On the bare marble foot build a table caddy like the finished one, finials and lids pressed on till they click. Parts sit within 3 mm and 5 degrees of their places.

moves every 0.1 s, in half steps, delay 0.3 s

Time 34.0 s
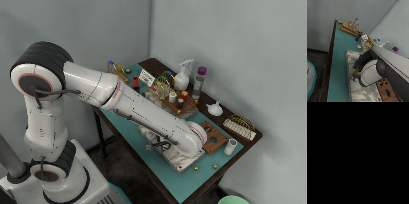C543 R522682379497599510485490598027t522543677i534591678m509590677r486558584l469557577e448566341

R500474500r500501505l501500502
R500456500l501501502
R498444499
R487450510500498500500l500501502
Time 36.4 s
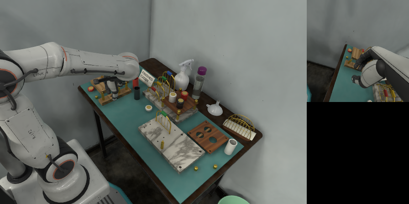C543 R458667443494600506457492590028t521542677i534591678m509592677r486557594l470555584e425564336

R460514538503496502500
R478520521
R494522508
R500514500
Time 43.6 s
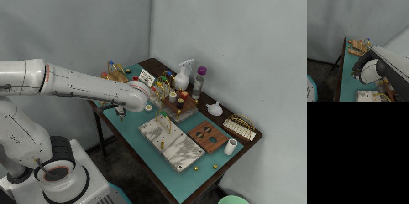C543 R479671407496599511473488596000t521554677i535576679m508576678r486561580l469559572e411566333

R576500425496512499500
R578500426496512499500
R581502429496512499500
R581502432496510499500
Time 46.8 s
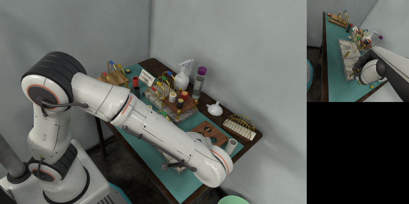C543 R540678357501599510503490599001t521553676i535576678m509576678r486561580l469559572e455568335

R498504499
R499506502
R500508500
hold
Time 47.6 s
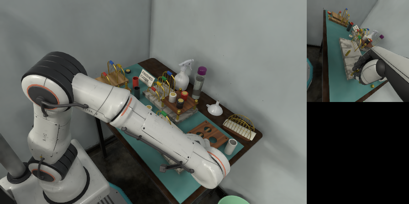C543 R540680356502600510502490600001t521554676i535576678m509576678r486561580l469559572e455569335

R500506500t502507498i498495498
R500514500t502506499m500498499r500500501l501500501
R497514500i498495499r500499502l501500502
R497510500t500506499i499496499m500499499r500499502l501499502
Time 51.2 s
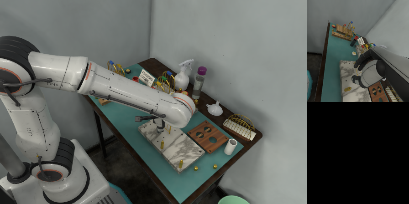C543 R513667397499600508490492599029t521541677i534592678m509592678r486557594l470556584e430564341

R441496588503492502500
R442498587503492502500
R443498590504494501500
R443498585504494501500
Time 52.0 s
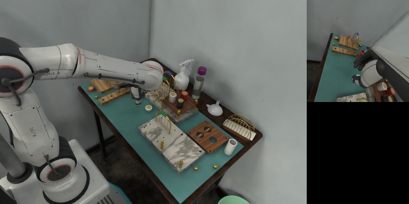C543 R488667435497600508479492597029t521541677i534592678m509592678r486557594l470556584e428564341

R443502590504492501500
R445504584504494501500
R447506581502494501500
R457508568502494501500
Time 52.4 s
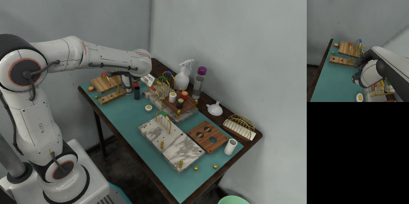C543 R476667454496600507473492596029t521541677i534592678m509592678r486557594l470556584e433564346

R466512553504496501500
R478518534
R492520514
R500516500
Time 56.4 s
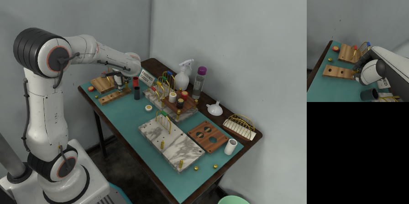C543 R465682471494599509468490594004t521552677i534578679m509577678r486557593l470556584e440567361

Rr500500496
Rr500501496l501501497
Rr500501496l500501497
Rt502509497r500501496l500501497
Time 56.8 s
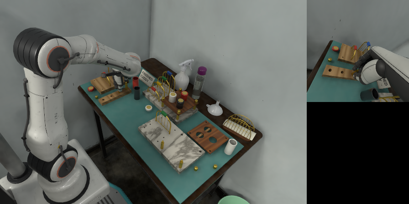C543 R465682471494599509468490594001t520554676i534578679m508575677r486557587l470557578e440567361

Rt502510497i498491497r499501496l500501497
Rr499501497l500501497
Rr499502498
Rr500502498l500501499
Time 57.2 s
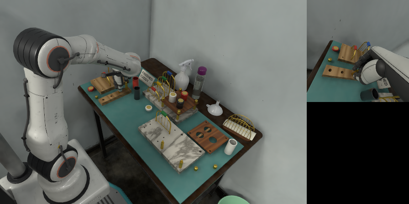C543 R465682471494599509468490594001t520554676i534578679m508575677r486558582l470558574e440567361

Rt503511497
Rr500502499
hold
R501496498t503511497i498491497m500497499
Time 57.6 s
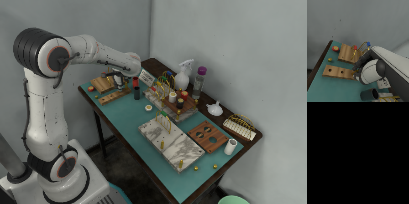C543 R465682471494599509468490594001t520554676i534577679m508575677r486560580l469559572e440567361

R501486498
R500472497t503512497i497490497
R501458496
R510450490
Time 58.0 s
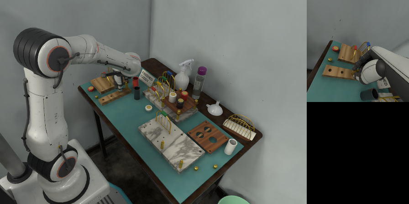C543 R466681471494599509468490594001t520554676i535577679m508575677r486561580l469560572e440567360

R531442473
R551444454
R565452439
R575462434
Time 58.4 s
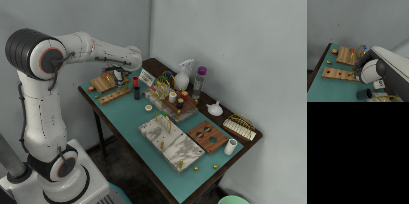C543 R468671468495599509468490594001t520554677i534578679m508575677r486561580l469560572e438566355

R575472434497500500500
R580476430
R580482428
R578486429
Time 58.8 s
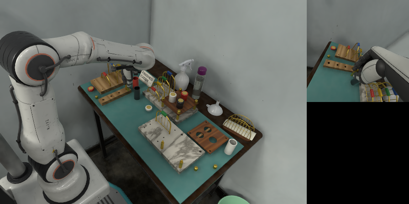C543 R483663455495599510468489594001t520554677i534578679m508575677r486561580l469560572e437565350

R580490430
R578492429
R578494429
R581496426
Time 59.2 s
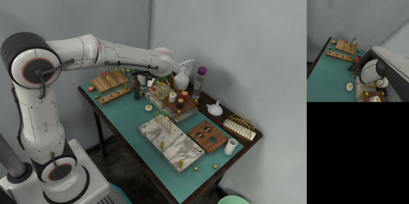C543 R500659440495599510468489594001t520554677i534578679m508575677r486561580l469560572e440565349

R581502429497500498500
R581504429i497489495m500498499
R578506429
R578510429
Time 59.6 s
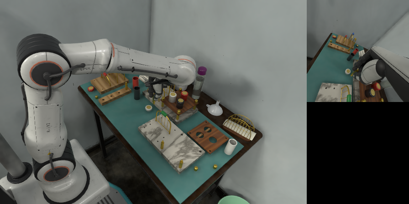C543 R517659425495599509468490594001t520554677i534578679m508575677r486561580l469560572e447566349

R580516428
R577522431
R568534439
R558544449
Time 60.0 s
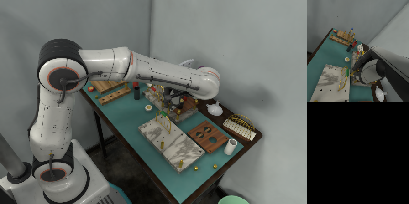C543 R534661410495600509468490594001t520554677i534577678m508575677r486561580l469560572e458570349

R535552469
R513554487
R500544497497500498500
R498530499
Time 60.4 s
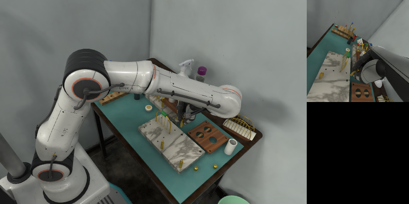C543 R546669399495600508468490594001t520554677i534577678m508575677r486561580l469560572e470575348

R498512499
hold
hold
hold
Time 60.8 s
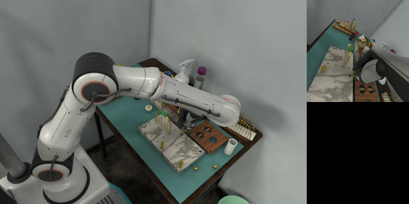C543 R547677399495600507468492594001t520554677i534577678m508575677r486561580l469560572e472576348

Rt504512496
R497498500
R496498502
hold
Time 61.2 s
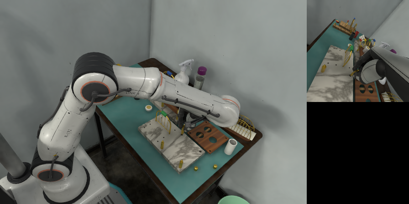C543 R547677399496600507468492594001t520554677i534577678m508575677r486561580l469560572e472576348

hold
hold
hold
hold
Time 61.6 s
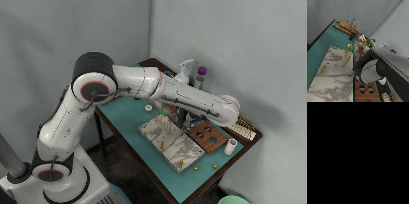C543 R547677399496600507468492594001t520554676i534577678m508575677r486561580l469560572e472576348

hold
R497500498
R497504498500500497500
R498504499
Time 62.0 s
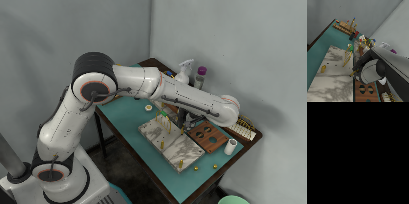C543 R547677399496600507468492594001t520554676i534577678m508575677r486561580l469560572e472576348

R498504499498500499500
R498506499
R497506500
hold
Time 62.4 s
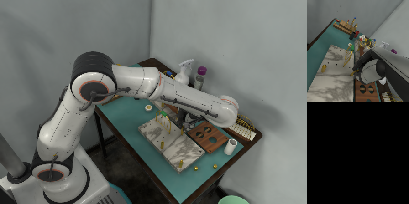C543 R547678399497600506468493595001t520554676i534577678m508575677r486561580l469560572e471576348

R498500499
hold
R498498499
R498498499t505511497i498490497m500499500
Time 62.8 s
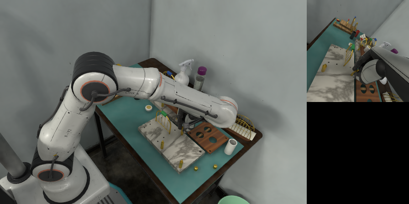C543 R546679399497600506468493595001t520554676i534577678m508575677r486561580l469560572e472576349

R498504499t505509497i498491497m501500500
R498512499t504507498
R498514499i497492497m500501500
R498510499t503506498i498492497
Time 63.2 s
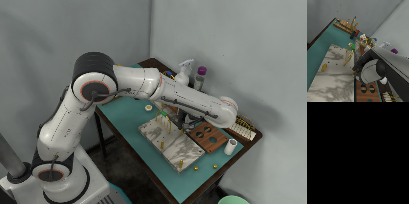C543 R546680399497600506468493595001t521554676i535578679m509575677r486561580l469560572e472576349

R498504499i498493498
Rt503505499i498494498r500499501l501499501
Rt502504499i498495498r500499503l501499503
Rr500498504l501498503
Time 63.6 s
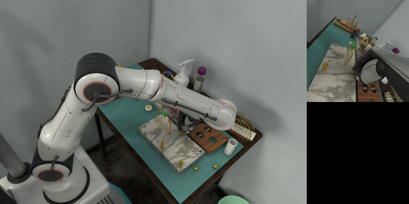C543 R546682399497600506468493595002t521554676i535577679m509576677r486561580l469560572e473576349

Rt501503500i499496499r500499502l501499502
Rt500501500i500499500r500500499l500500499
R497498500t500499500i500501500r500501497l500501498
Rm500502500
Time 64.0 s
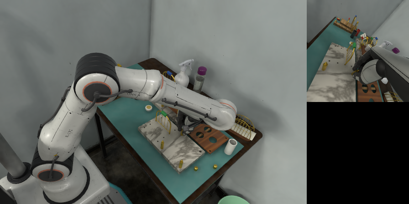C543 R546682399497600506468493595002t522553677i534578679m509576677r486559583l470557575e473576349

R498498503t500498500i500502500m500503500
Rt500497500i500502500m500503500
Rt500494499i500507499m500506500r500500502l500500501
Rt500490499i499512499m500511500r500498506l500499502
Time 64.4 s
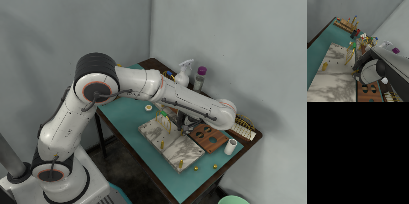C543 R546682399497600506468493595006t521552677i534580679m509578677r486560581l469558573e473576349

Rt500492500m500511501r500499505l501498508
Rr500496505l500499505
R498496499i500501500r500497505l500500504
R498484499r500498504l500500502
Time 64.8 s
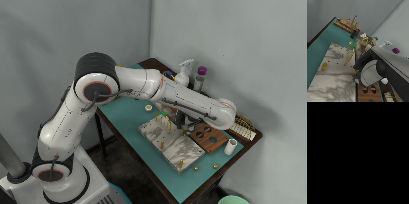C543 R546682399497600506468493595026t521542676i534591678m509589677r486559586l469557577e473576349

R497468500r500500503l501500502
R491448508r500501502l501500502
R481436518r500501502
R462438539l500499502
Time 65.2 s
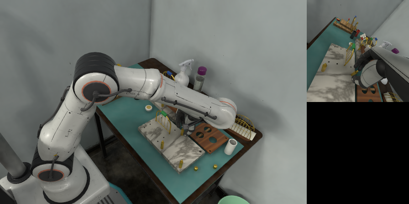C543 R546679399497600506468493595029t521541677i534592678m509591678r486556591l469557582e471576349

R446446559r499501502
R433458572502500501500
R430466577
R428474576
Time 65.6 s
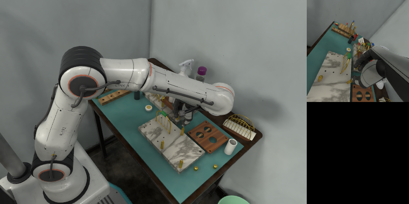C543 R539667407497600506468493595029t521541677i534592678m509591678r486557593l469556584e462571349

R428478579502500501500
R427484577
R428488576503500502500
R428490576
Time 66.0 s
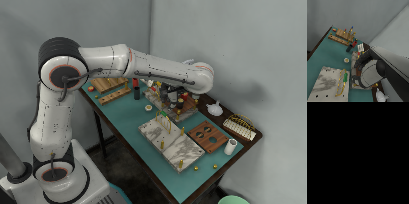C543 R524661424497600506468493595029t521541677i534592678m509592678r486557594l469556584e452568351

R428492579
R430496577
R428498579
R427502577504500501500
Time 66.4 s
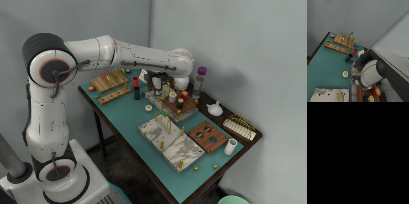C543 R508659441496600506468493595029t521541677i534592678m509592678r486557594l469556584e446567352

R427506577
R428510579
R430514577
R435522571
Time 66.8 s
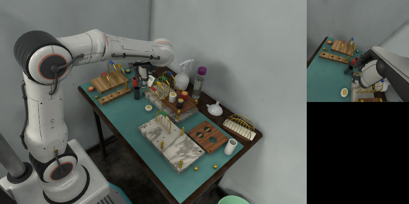C543 R493659458495600507468492595029t521541677i534592678m509592678r486557594l469556584e442566355

R442530564504500501500
R457538548
R472544529
R489538511
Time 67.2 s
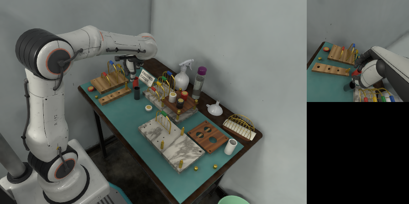C543 R479664474495600507468492594029t521541677i534592678m509592678r486557594l469556584e442567361

R497528500
R501514498
R502504497
hold
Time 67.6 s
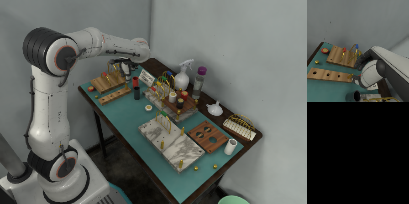C543 R474672479495600508468491594029t521541677i534592678m509592678r486557594l469556584e444569365

hold
hold
hold
hold
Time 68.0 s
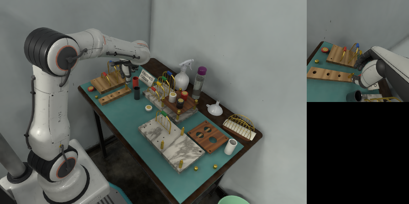C543 R475673479495600509468490594029t521541677i534592678m509592678r486557594l469556584e444569365

R501498496
hold
hold
hold
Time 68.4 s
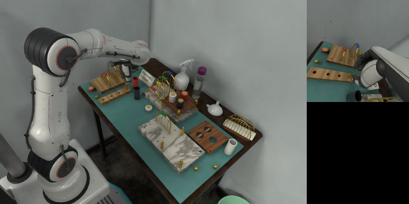C543 R475673479495600509468490594029t521541677i534592678m509592678r486557594l469556584e444569365

hold
hold
hold
R501506498502502501500t500502500i500499500m500499500l501500500
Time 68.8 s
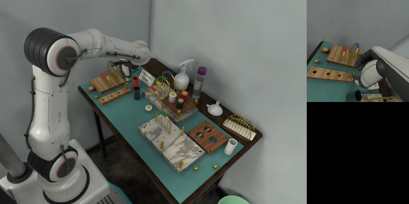C543 R475673479495600509468490594029t521541677i534592678m509592678r486557594l469556584e444569365

R501516498t500506499i500497500m500497499r500500498l501500498
R501528498t500502500i500499500m500499500r500500499l501500500
R501534498t500499500r500500501
R500534497r500500501
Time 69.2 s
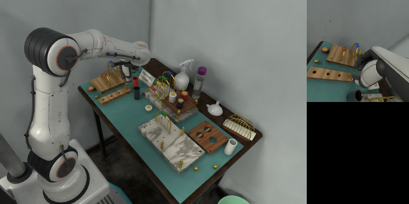C543 R475675479494599509469490595026t521543676i534590678m509590678r486557594l470556584e444569365

R500526497
R500512497
hold
R500498497
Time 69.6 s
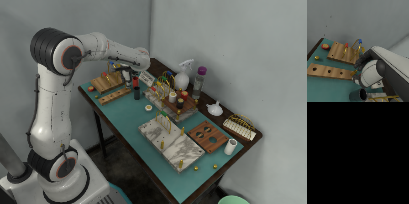C543 R475682479494599509469490595026t521543676i534590678m509590678r486557594l470556584e446570368

Rt500502500i500498500m500497500
Rt500504500i500495500m500495500
Rt500504500m500495500
Rt500504500i500495500m500495500
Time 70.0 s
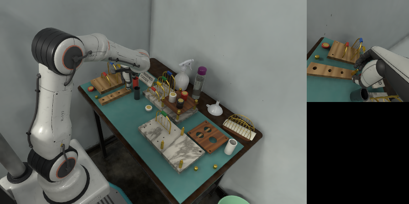C543 R475682479494599509469490595026t521543676i534590678m509590678r486557594l470556584e446570368

Rt500504500i500495500m500495500
Ri500495500m500495500
Rt500504500i500495500m500495500
Rt500504500i500495500m500495500
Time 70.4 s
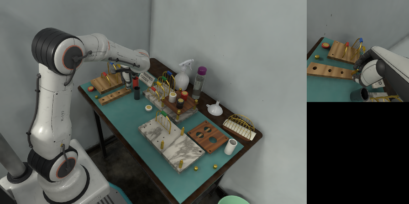C543 R475682479494599509469490595013t521548676i534583678m509583678r486557594l470556584e446570368

Rt500504500i500494500m500495500
Rt500501499i500498499m500499499
Rt501505498i499497498m500499498r500500498l500500499
Rt501509497i499497498m500498498r500500496l500500496
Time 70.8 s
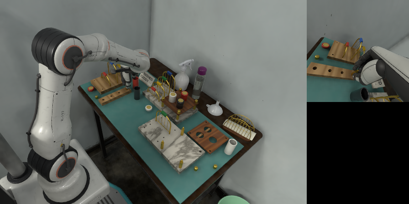C543 R475682479494599509469490595005t521551677i534579679m509576678r486557594l470556584e446570368

Rt501508498r500500496l501501496
Ri499495498r500500496l501501496
Rr500500496l501501497
Rr500501496l501501497
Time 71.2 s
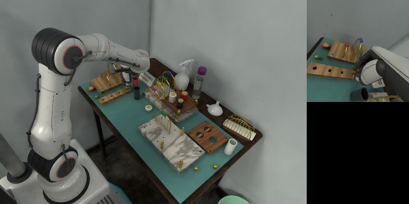C543 R475682479494599509469490595003t521553676i534579678m509576677r486557590l470556581e446570368

Rr500501496l500501497
hold
Rr500501496l500501497
hold
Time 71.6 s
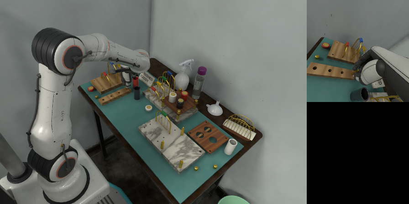C543 R475682479494599509469490595002t521553676i534578678m509575677r486557585l470558577e446570368

Rr500501497l500501497
hold
Rr499502498
hold
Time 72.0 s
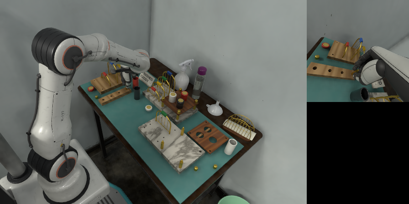C543 R475682479494599509469490595002t521553676i534578678m509575677r486558581l469559573e446570368

hold
R501486498
R501472498
R501458496t502507498i498494498r500501499
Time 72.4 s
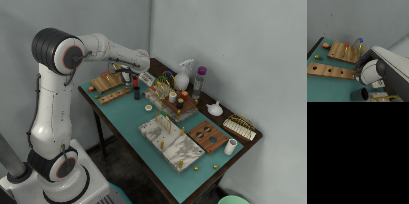C543 R475682479494599509469490595002t521553676i534578678m509575677r486560580l469559572e446570368

R505450491
R520438475t502508498
R536432457500502500500t502509498i498493498
R551440441t502510497i498492497m500497499
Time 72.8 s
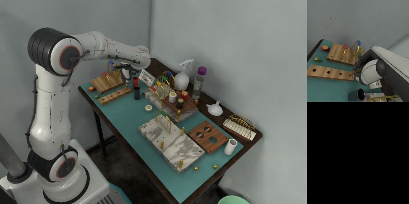C543 R476675478495599509469489595002t521553676i534579678m509575677r486561579l469559572e444569365

R559452432497502500500
R562462427497504500500t502511497i498491497
R565468424498504499500
R567476421498504499500
